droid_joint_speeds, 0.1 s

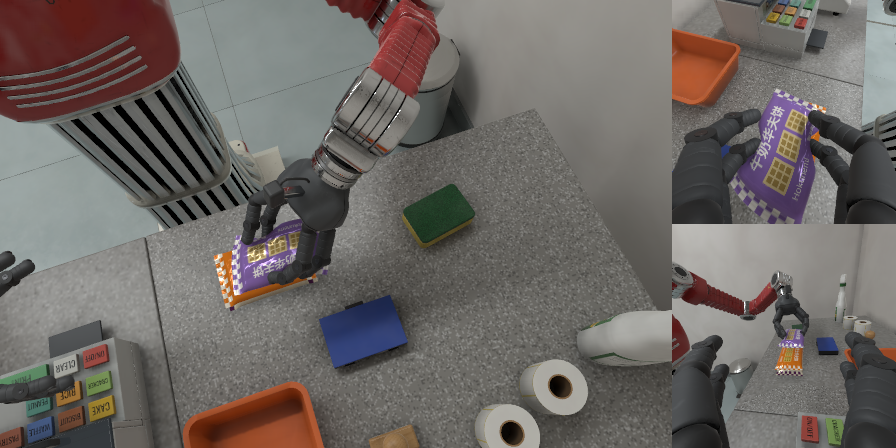R joints 38 22 -15 94 113 -85 38, 490 -58 203, -18 98 -7, 98 17 -9, 126, tips 18 -74 147, 18 74 147, -18 74 147, -18 -74 147. L joints 27 52 -14 118 -89 79 -124, 467 207 111, 22 -69 -69, -95 -30 -1, 50, tips 18 33 147, 18 -33 147, -18 -33 146, -18 33 147. Torso joints 430. Camera 685 270 684, -37 5 -93, 31 95 -8

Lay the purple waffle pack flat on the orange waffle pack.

[0.00, 0.00, 0.00, 0.00, 0.00, 0.00, 0.00, 0.00, 0.000, 0.000, 0.000, 0.000, 0.000, 0.000, 0.000, 0.000, 0.000, 0.000, 0.000, 0.000, -0.03, -0.10, -0.13, 0.15, -0.18, -0.09, 0.13, 0.60, 0.000, 0.000, 0.000, 0.000, 0.000, 0.000, 0.000, 0.000, 0.000, 0.000, 0.000, 0.000, 0.001]
